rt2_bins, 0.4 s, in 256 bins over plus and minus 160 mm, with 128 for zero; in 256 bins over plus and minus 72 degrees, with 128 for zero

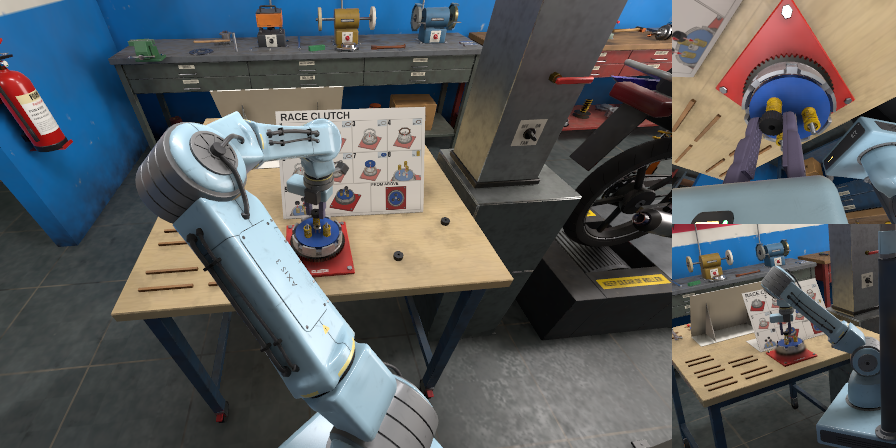R 488 -225 109, 0 0 -100, -90 -43 0, 24. Head -40 42. Camera 4 131 611, 57 -48 -67, -64 -76 0

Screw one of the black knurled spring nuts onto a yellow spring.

0 127 126 129 128 128 140 115 128 128
